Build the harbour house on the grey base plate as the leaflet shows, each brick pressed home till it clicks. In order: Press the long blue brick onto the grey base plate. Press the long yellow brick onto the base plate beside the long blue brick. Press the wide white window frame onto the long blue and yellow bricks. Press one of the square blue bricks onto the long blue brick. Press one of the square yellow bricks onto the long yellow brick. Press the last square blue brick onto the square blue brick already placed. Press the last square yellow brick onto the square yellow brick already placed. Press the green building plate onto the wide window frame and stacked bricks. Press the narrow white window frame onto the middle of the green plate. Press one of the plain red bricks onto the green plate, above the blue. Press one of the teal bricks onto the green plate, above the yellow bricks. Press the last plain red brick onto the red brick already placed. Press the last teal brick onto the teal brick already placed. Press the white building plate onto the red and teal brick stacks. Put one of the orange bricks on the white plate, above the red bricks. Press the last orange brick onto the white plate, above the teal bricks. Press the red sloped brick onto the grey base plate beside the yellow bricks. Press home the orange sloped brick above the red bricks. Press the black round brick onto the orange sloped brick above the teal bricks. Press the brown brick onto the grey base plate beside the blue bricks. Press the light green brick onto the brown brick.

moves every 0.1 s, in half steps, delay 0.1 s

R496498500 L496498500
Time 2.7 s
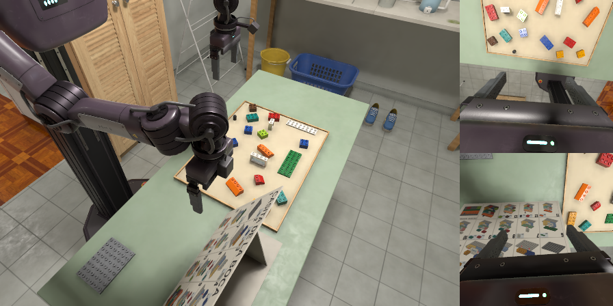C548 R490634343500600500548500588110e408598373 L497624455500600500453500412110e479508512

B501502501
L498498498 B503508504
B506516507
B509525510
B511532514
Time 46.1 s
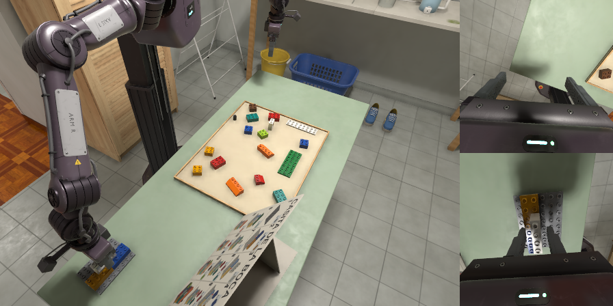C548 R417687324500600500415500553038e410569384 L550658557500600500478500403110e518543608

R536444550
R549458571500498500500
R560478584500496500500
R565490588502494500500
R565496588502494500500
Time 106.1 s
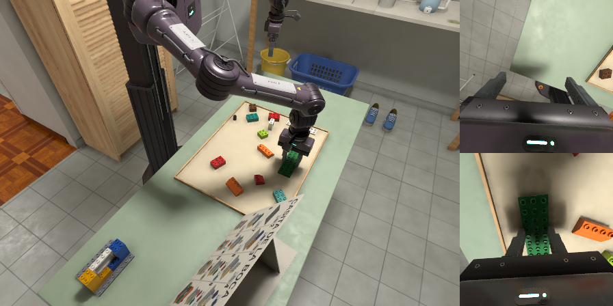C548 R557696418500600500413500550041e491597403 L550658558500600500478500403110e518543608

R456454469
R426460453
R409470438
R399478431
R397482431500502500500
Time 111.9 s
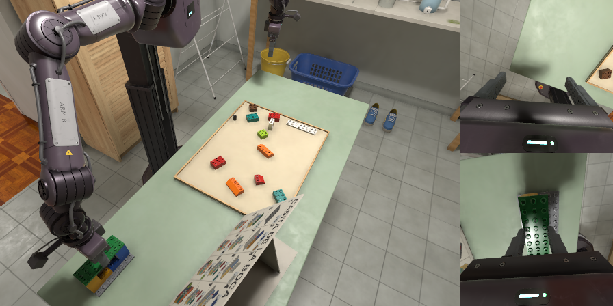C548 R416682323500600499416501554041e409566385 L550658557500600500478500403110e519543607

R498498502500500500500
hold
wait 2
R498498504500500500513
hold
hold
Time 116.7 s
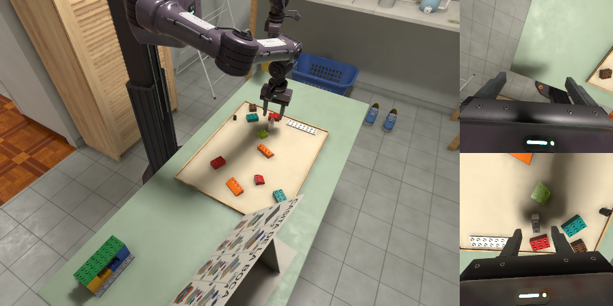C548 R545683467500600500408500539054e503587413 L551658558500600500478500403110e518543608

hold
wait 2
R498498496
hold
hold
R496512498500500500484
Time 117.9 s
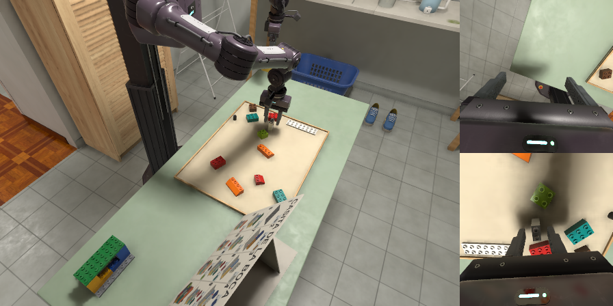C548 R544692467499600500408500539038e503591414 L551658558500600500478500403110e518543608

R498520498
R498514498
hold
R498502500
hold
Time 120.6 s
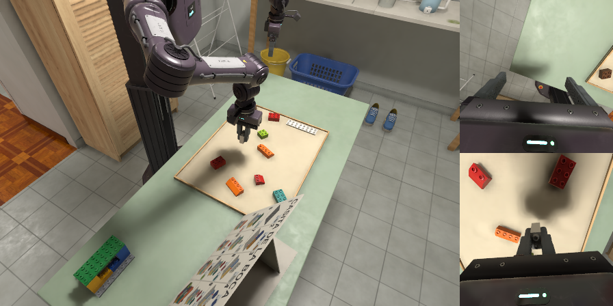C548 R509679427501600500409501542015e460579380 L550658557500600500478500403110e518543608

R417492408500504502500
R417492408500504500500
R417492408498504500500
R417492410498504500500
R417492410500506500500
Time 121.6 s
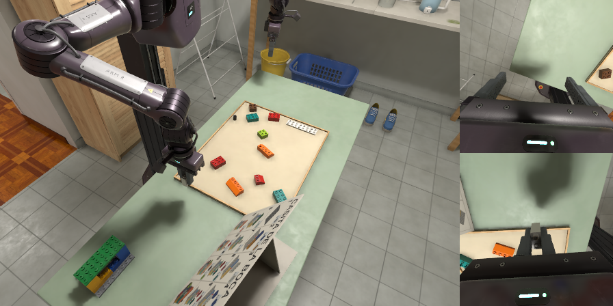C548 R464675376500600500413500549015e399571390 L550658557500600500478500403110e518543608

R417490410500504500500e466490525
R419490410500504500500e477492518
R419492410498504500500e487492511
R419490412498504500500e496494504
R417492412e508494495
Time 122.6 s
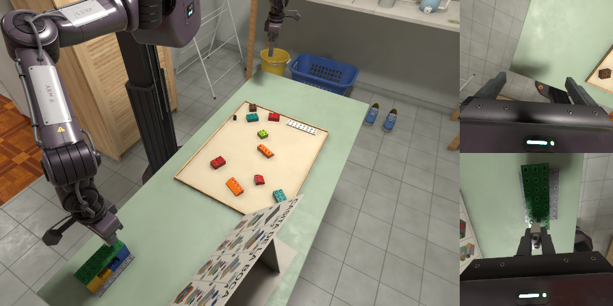C548 R421674328501600500415500553015e399569391 L550658557500600500478500403110e519543607

R467512464
R478516480
R487512493500502500500
R496504498
hold
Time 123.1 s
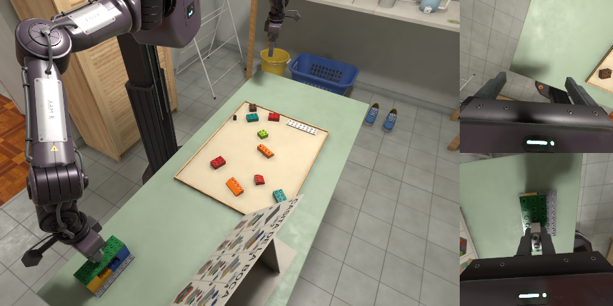C548 R416677322500600500416500554015e404571387 L550658557500600500478500403110e518543608

hold
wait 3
R498496506
hold
hold
hold
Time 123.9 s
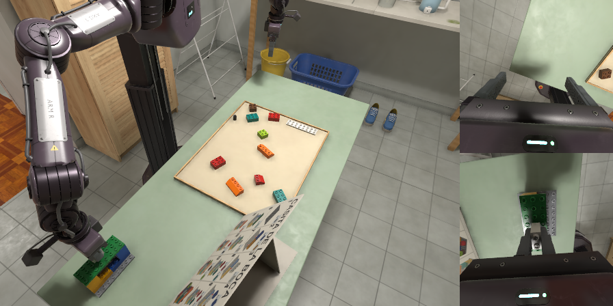C548 R416677323500600500416500554015e404571388 L550658557500600500478500403110e518543608

R500504502
R502508500
R502508500
R498504502
R498502502
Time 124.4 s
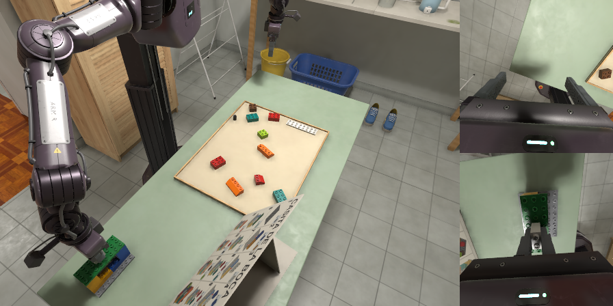C548 R417679322500600500416500554015e405572387 L550658557500600500478500403110e518543608

R498502502
R498506502
R498510502
R498512502
R498512502
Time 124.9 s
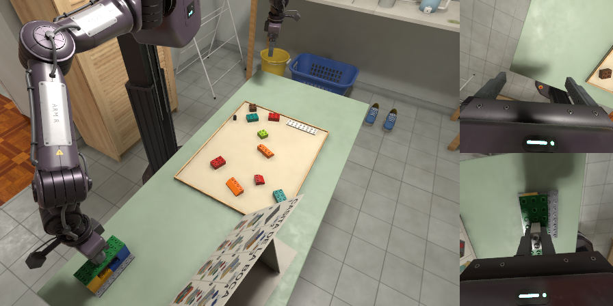C548 R417680322500600500416500554015e406572386 L550658557500600500478500403110e519543607

hold
hold
R498506502
R498502502
R498500502
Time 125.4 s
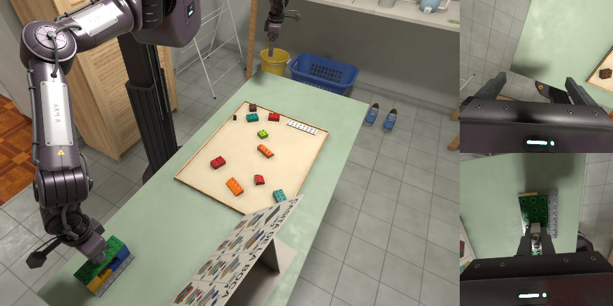C548 R417680322500600500416500554015e405572387 L550658557500600500478500403110e519543607

hold
hold
R498500502500500500539
hold
hold
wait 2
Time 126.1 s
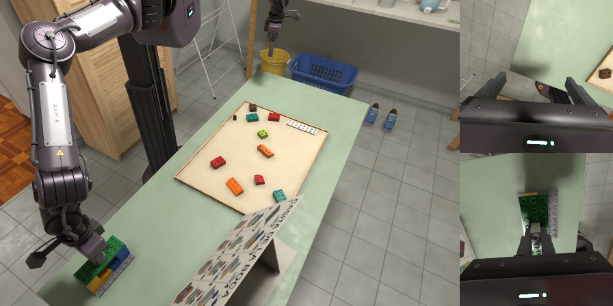C548 R417680322500600500416500554021e405572387 L550658557500600500478500403110e519543607

hold
hold
hold
R498494504
R498478502
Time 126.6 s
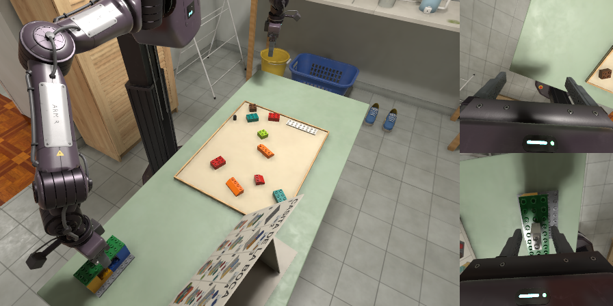C548 R417680322500600500416500554054e405572387 L550658557500600500478500403110e518543608

R502460506
R518458529
R538464555500502500500e458486527
R553478572500504500500e458494529
R562492582500506500500e466500525
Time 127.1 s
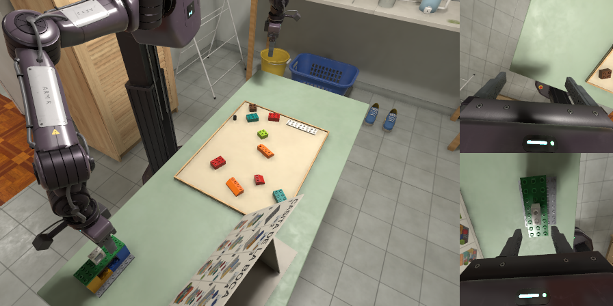C548 R425671332500600500416500555054e396568393 L550658557500600500478500403110e518543608

R564502586500508500500e473506520
R564508586502510500500e481508513
R562510586502512500500
R564510586500512500500
R565510588500510500500
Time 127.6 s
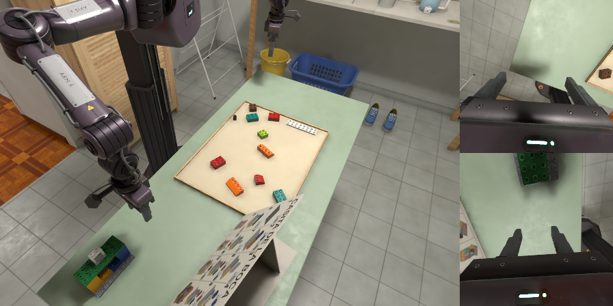C548 R441673353500600500422500562054e391570396 L550658557500600500478500403110e519543607

R565510588502510500500e507512491
R562510586502512500500e515516487
R564508584500512500500e526516478
R564510584500510500500
R564510586500510498500
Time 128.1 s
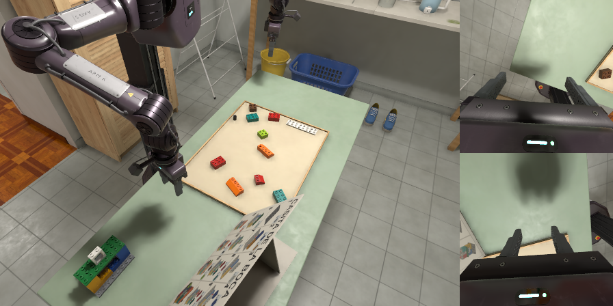C548 R459676377499600500429500570054e395573393 L550658557500600500478500403110e518543608

R562510586500512498500
R562510586502512500500
R562514586502510500500
R562516582500510500500
R558516576500508500500
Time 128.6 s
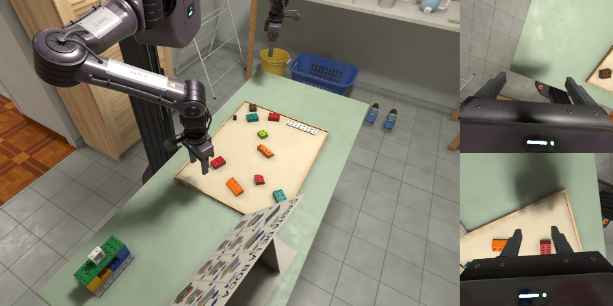C548 R479680402500600500437500578054e418575381 L550658557500600500478500403110e518543608

R551518568
R540520555500502500500
R529520542500502500500
R518520527
R509518515e536502499
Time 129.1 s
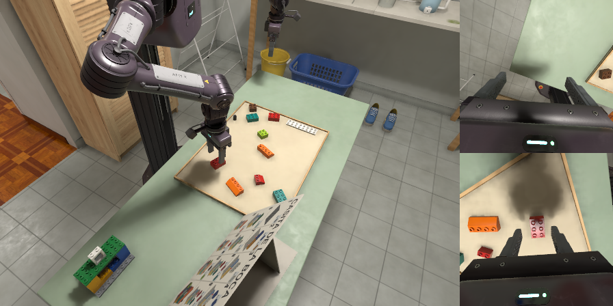C548 R490686415499600500439500579054e437578378 L551658557500600500478500403110e518543608

R502510506
hold
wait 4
R498500500
hold
hold
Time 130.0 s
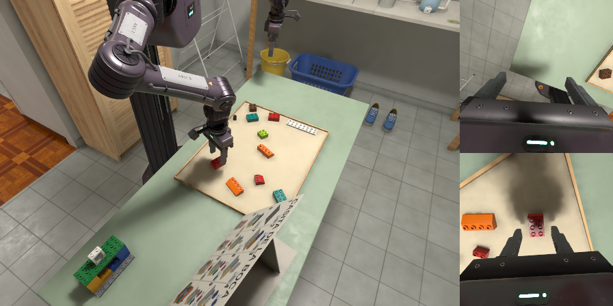C548 R491688416500600500439500579054e442578378 L550658557500600500478500403110e518543608

hold
R496510500
R496522500
R498528500
R500528500
R498520500
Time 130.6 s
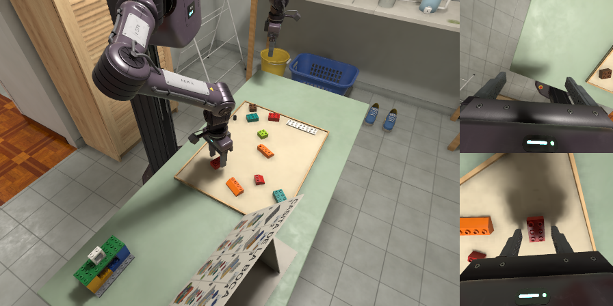C548 R490693416499600500439500579054e443579378 L550658557500600500478500403110e518543608

R500512500
hold
R498502502
hold
hold
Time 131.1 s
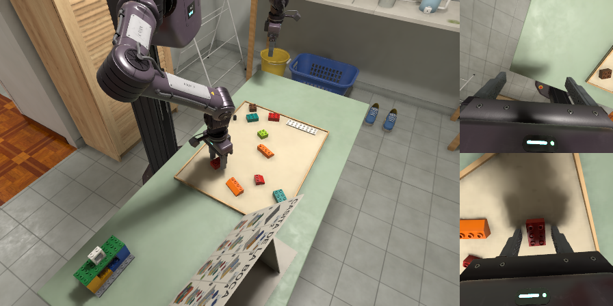C548 R491696416500600500439500579054e445580378 L550658557500600500478500403110e518543608

hold
R498498500500500500460
R498498500500500500460
R498498500500500498460
hold
R498498502500500500460
R498498502500500500463
hold
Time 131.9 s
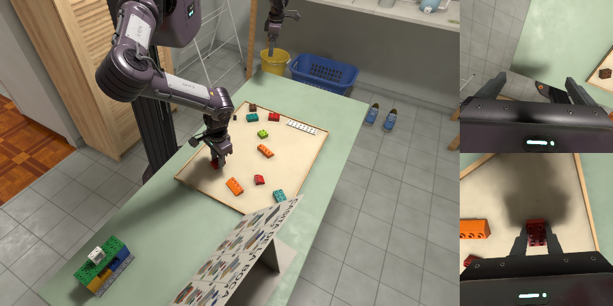C548 R490696416500600500439500579031e445580378 L550658557500600500478500403110e518543608

R498500500
R496490498
R494470494
R482456479500498500500
R463452455
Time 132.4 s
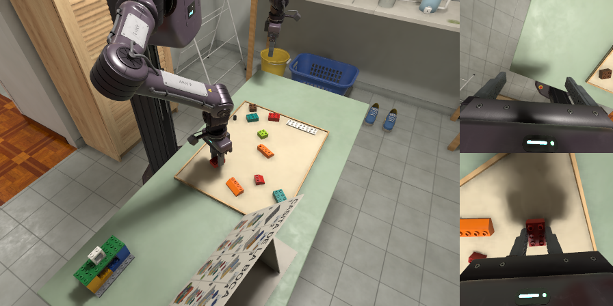C548 R489690414500600500438500579031e439578378 L551658557500600500478500403110e518543608

R447456436500496500500
R439462426500492500500
R436466420500490500500e394492532
R436470420500488500500e405496539
R438472420500488500500e419498540
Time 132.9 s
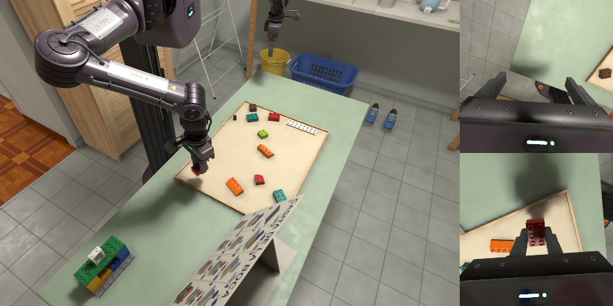C548 R473680393500600500432500574031e408575385 L550658557500600500478500403110e518544608

R438474418498488502500e434496535
R436476418498488502500
R436476420500488500500
R436476418500488500500
R434474419498488500500e477490520
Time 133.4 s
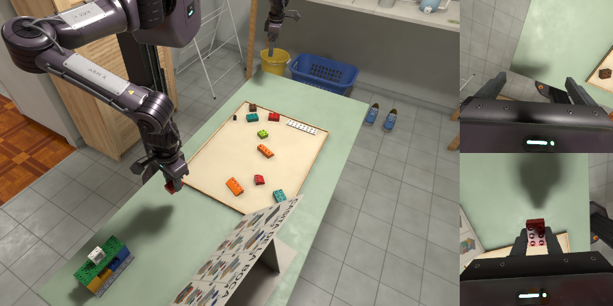C548 R457674373500600500425500566031e395573393 L550658557500600500478500403110e519543607

R436474420498488500500e483494515
R436476420500488500500e489490509
R436478418500488500500e500478500
R436478418498490500500e512468493
R440482422498492500500e515480489
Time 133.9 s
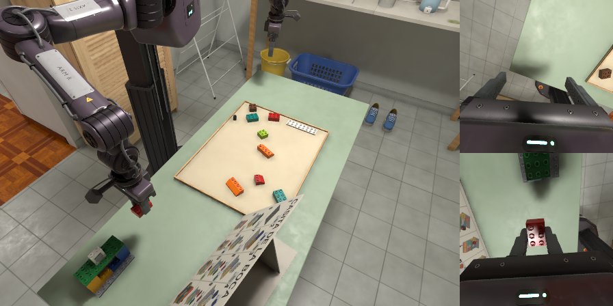C548 R437667347500600501418500557031e391567397 L550658557500600500478500403110e519543607

R445486430498492500500
R451492439
R460498451
R471506466
R481512481
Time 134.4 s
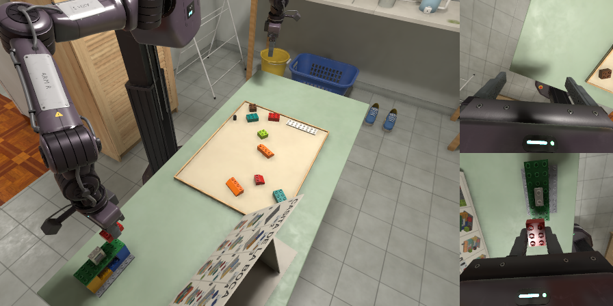C548 R426666332500600500416500554031e395566394 L550658557500600500478500403110e519543607

R489510493
R496502498
hold
hold
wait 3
R498500504
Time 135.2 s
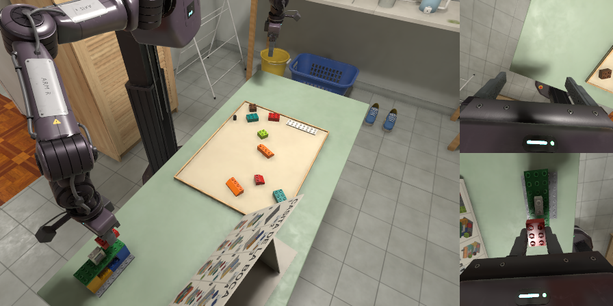C548 R424667330500600500416500554031e397566392 L550658557500600500478500403110e519543608

R500500506
R500498504
hold
hold
R498516502500498500500
R496534502
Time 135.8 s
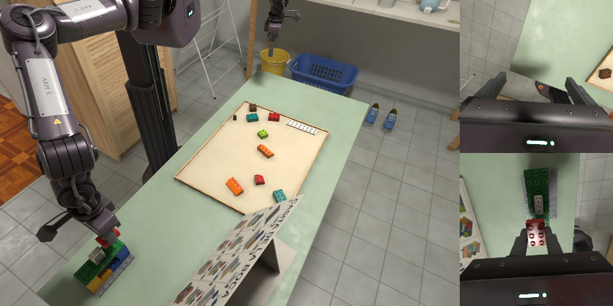C548 R424668330500600500416500554031e397566392 L550658557500600500478500403110e518543608

R496540500
R498538498
R498526498
R496514500
R496506500
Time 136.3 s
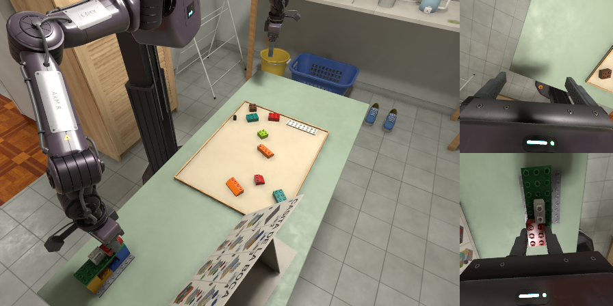C548 R424678330500600500415500553031e401569389 L550658557500600500478500403110e519543608

R498502500
R498502502e500510500
R498504502
R498506502
R498512502
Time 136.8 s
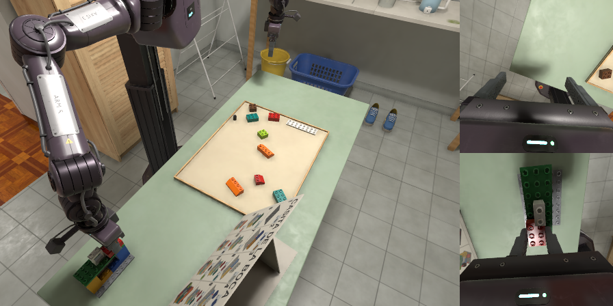C548 R423679329500600500415500553031e401570389 L550658557500600500478500403110e518544608

R498518502
R498522502
R498520502
R498518502
R498510502
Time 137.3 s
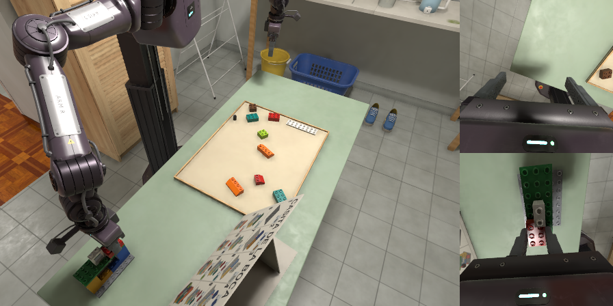C548 R423680329500600499416501554031e402571389 L550658558500600500478500403110e518544608

R498504502
R498502502
hold
hold
R498498502500500500500
hold
